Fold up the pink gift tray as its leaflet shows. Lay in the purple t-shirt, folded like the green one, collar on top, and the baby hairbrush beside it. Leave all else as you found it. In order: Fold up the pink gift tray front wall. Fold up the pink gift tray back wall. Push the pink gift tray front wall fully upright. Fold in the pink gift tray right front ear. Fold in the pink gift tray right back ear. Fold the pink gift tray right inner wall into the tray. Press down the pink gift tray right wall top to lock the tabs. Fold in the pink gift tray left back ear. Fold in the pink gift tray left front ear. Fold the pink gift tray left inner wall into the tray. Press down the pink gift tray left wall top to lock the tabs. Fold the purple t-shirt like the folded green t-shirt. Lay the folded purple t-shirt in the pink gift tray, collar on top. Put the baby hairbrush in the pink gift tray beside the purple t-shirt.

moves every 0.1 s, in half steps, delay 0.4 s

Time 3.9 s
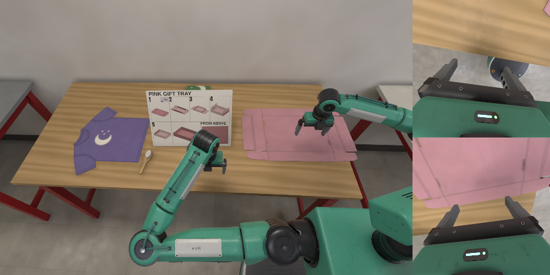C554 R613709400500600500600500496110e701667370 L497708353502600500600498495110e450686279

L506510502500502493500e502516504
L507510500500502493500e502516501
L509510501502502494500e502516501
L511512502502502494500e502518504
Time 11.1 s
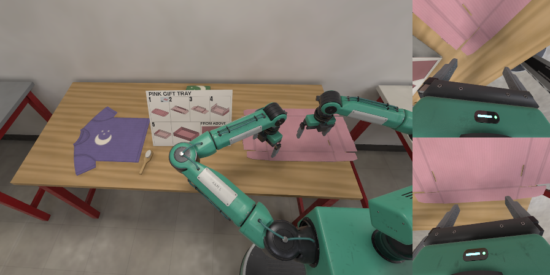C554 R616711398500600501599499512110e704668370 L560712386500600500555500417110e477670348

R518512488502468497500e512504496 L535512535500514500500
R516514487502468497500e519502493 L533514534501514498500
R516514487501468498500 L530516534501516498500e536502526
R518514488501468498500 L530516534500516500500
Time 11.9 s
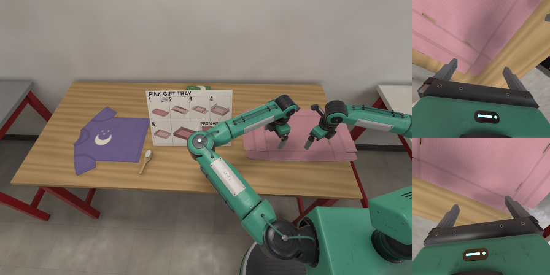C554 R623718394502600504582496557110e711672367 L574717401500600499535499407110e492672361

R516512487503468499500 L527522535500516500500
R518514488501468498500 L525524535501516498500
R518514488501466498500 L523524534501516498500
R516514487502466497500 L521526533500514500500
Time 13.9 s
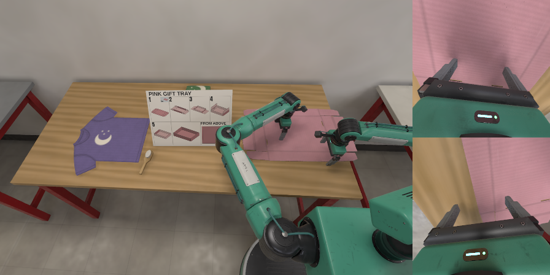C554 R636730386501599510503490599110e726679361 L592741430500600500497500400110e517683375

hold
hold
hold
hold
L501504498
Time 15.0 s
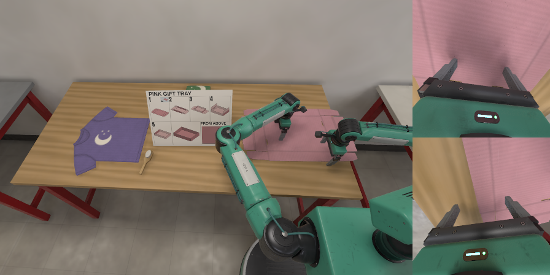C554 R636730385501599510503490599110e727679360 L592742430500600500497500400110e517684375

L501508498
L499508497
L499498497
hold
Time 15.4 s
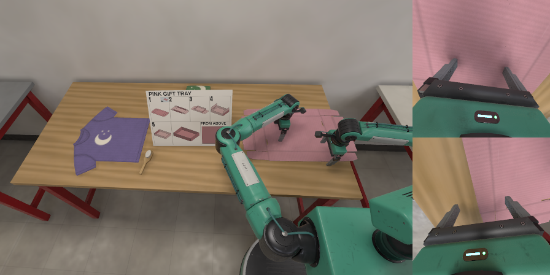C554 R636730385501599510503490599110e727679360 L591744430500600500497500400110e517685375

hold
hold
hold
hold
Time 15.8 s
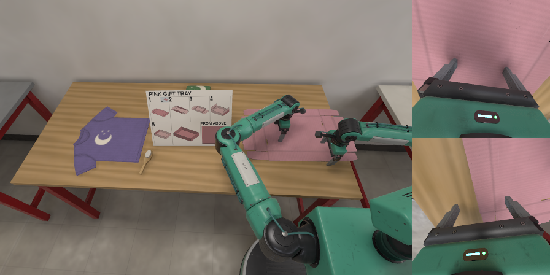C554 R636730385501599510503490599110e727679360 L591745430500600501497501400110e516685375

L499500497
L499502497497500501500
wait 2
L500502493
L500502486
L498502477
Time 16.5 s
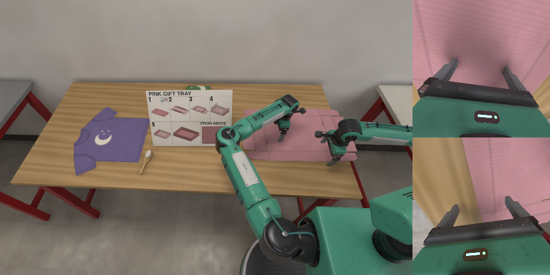C554 R636730385501599510503490599110e727679360 L591745430500600500497500400110e517685375

L497502472
L497502469
L497502469
L498502470
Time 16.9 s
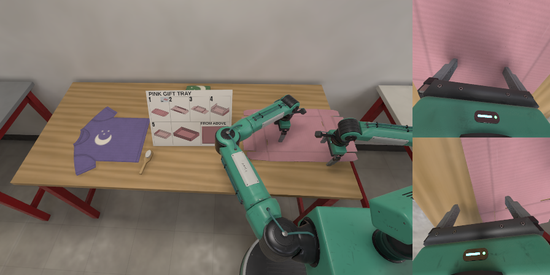C554 R636730385501599510503490599110e727679360 L591745429500600500497500400110e516685375

L498502470
L498502474
L499502480
hold
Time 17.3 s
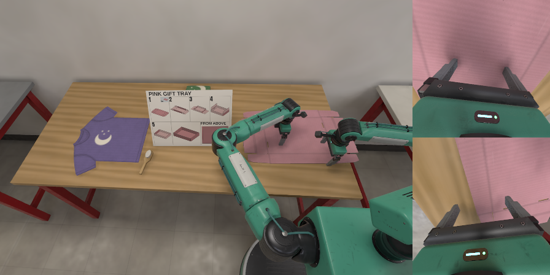C554 R636730385501599510503490599110e727679360 L591745423500600500497500400110e513686373

hold
hold
L499506497
L499508497
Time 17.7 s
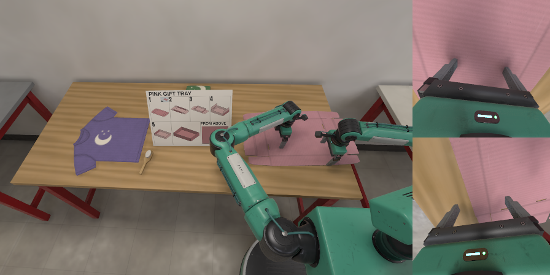C554 R636730385501599510503490599110e727679360 L591745419500600500497500400110e511686372

hold
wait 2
R502520511496498499500 L499508497497500501500
R507542522493494500500 L499510497500500500500
R507556519494496501500
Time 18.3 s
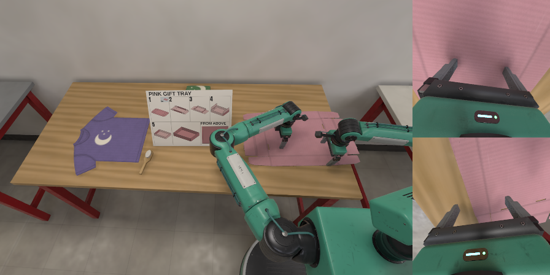C554 R636730385501599510503490599110e727679360 L591745419500600501497501400110e510686372

R503556507497498501500 L499512497502500501500
R500534500
hold
R500500500
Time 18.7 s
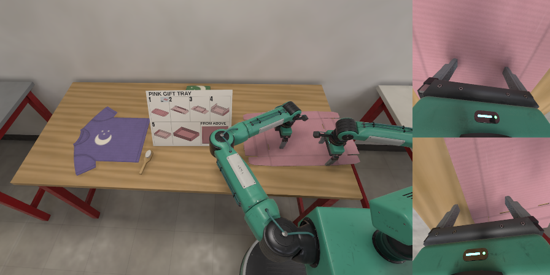C554 R637736388500600507501493600110e726681361 L591745419500600501497501400110e510686372

hold
hold
hold
hold
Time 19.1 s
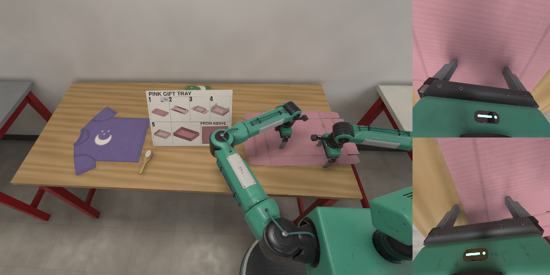C554 R637742389500600506500494600110e727686360 L591745419500600501497501400110e510686372

R501500498
R501502498
R498504499
R498504499
R498504499
R501504498
R501504498
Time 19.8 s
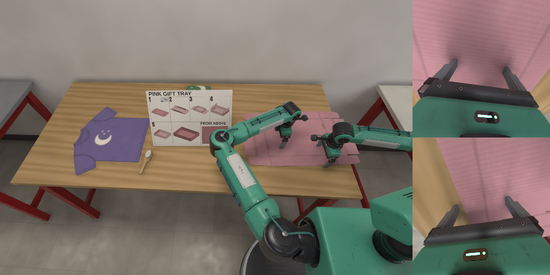C554 R637742389500600506500494600110e727686360 L591745419500600501497501400110e510686372

R501504498
R500498500 L500498500500500500500
hold
hold
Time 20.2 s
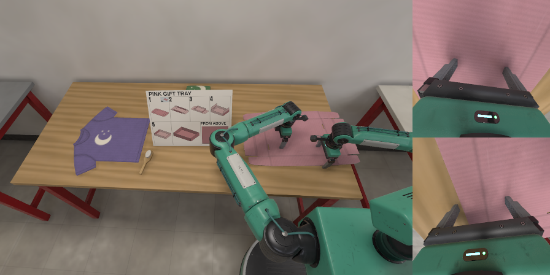C554 R637743389500600506500494600110e726687360 L591745419500600501497501400110e510686372

R499498497 L499500497
hold
hold
hold
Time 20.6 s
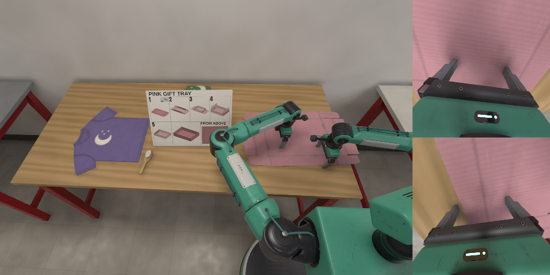C554 R637744389500600506500494600110e727687360 L591745419500600501497501400110e511686372

R500500500
R499500502
R499500502500498500500
hold
R500500500500500500500
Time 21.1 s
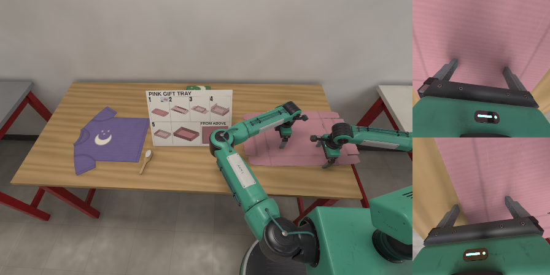C554 R637744389500600506500494600110e727687360 L591745419500600501497501400110e510686372

hold
hold
R500500500
R499500502
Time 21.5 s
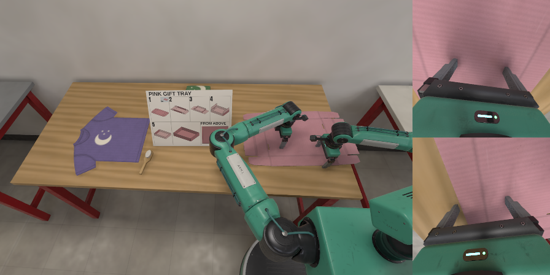C554 R637744389500600506499494600110e726687360 L591745419500600501497501400110e510686372

R499500504
R499500504
R499500504
R499500504
hold
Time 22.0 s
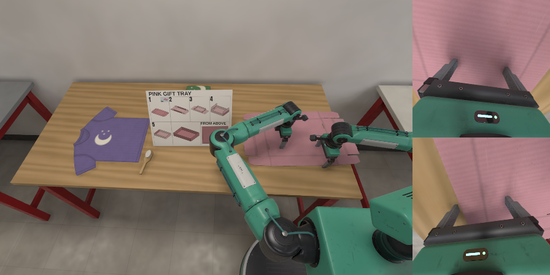C554 R637744390500600505500495600110e726687361 L591745419500600501497501400110e510686372

R501500503
R499500504
R499500504
R499500504
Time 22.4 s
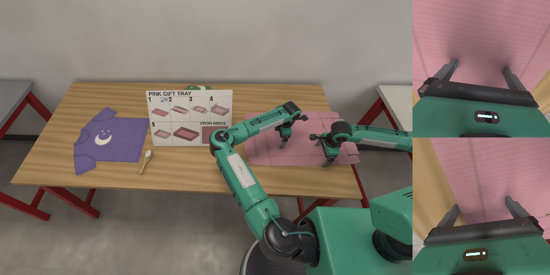C554 R637744391500600505500495600110e726687361 L591745419500600501497501400110e510686372

R501498498500500500500
hold
R499500497
hold
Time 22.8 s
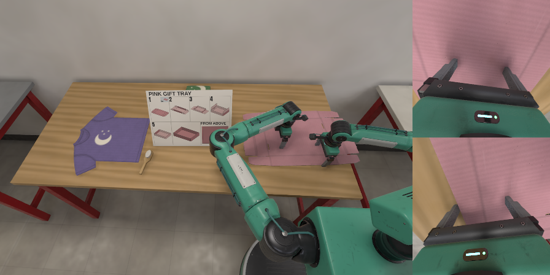C554 R637744391500600505499495600110e726687361 L591745419500600501497501400110e510686372

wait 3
R498498499502500501500 L501502498
L501508498
R501500498 L501512498
hold
L498514499
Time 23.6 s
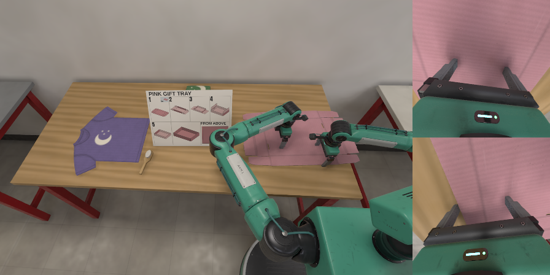C554 R637744391500600505499495600110e726687361 L591745419500600501497501400110e510686372

L498516499
hold
hold
R501500503501500498500
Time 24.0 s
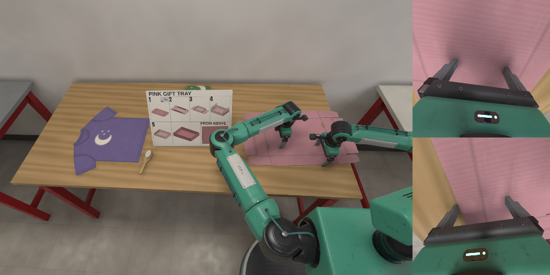C554 R637744391500600505499495600110e726687361 L591745419500600501497501400110e510686372

R501498506
R501498506503500499500
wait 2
R501500503
R499498504
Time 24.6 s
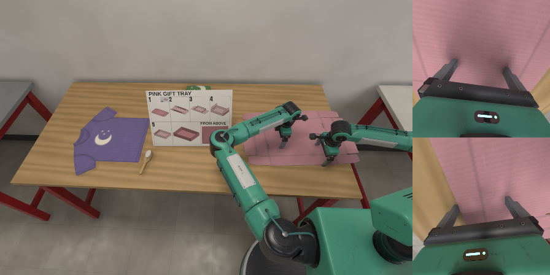C554 R637744392500600505500495600110e726687361 L591745419500600501497501400110e510686372

hold
R499494504
R499492504503502499500
R499490504
R499486502504500501500
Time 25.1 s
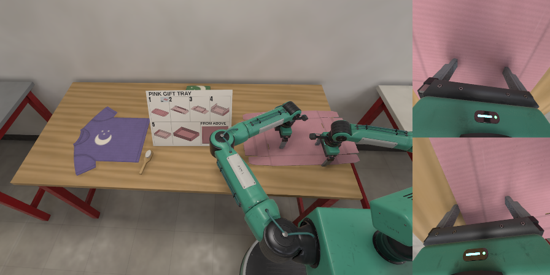C554 R637744392500600506500494600110e726687361 L591745419500600501497501400110e510686372

R498484503506500502500
R499482504507500500500
R501484503506500499500 L499516497
R501486503504500501500
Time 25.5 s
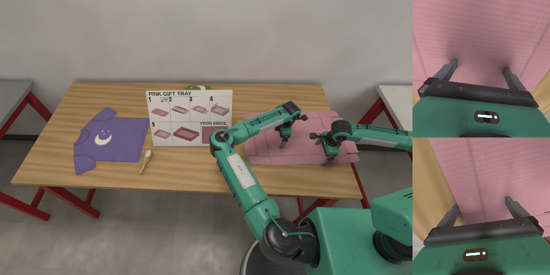C554 R637743392501600507500493600110e725687361 L591745419500600501498501400110e510686372

R499486502504500501500
R499486502504500501500
R501486503504500501500
R501492503
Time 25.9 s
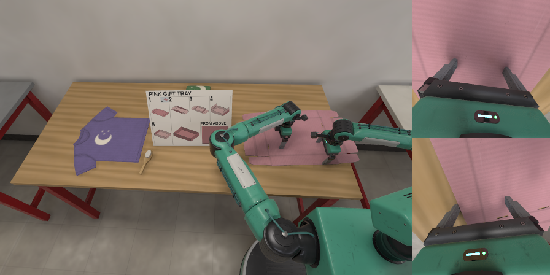C554 R637740393501599511500489599110e726685361 L591745419500600501498501400110e510686372

hold
hold
hold
hold
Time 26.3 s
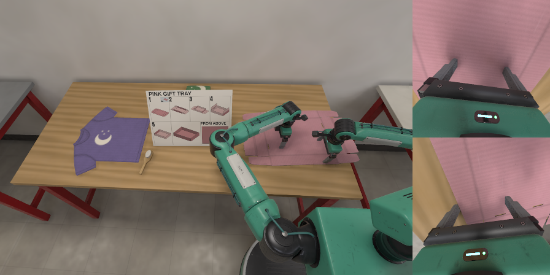C554 R637737394500599514500486599110e726684361 L591745419500600501498501400110e510686372

L499518497
L499522497
L499526497
L499528497
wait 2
R492502497 L499530497
R484504495498500499500
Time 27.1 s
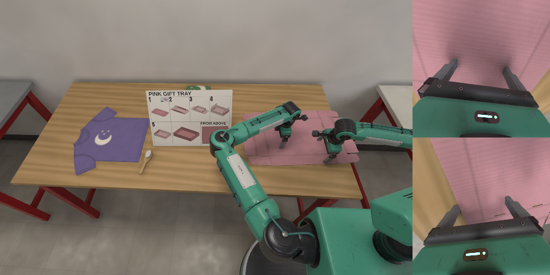C554 R637737393500599514500486599110e726683361 L591745419500600501498501400110e510686372

R477508492494500498500
R471512493493500500500
R467516492493500500500
R467516492493500500500
R468516494494500501500
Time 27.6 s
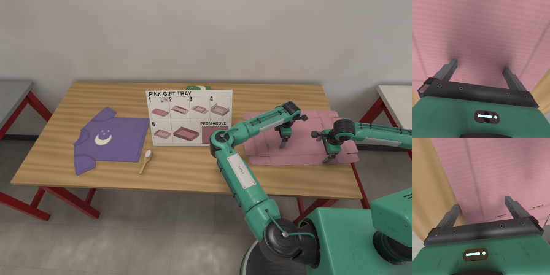C554 R635737393500599514500486599110e725684361 L591745419500600501498501400110e511687372

R472516496497500501500
R475516498
R483512501
R491506499
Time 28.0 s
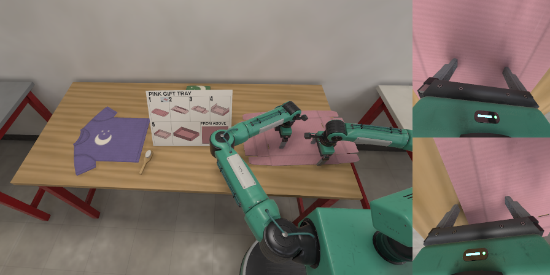C554 R629740391501600508500492600110e719686365 L591745419500600501498501400110e511687372

hold
R500502500
hold
hold
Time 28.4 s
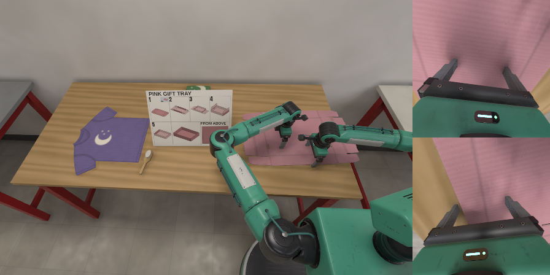C554 R624744390501600507500493600110e714688367 L591745419500600501498501400110e511687372

R499502504
R499502509500500500500
R501502513
R501500513
R501500513e500496500
R501500513e496492502
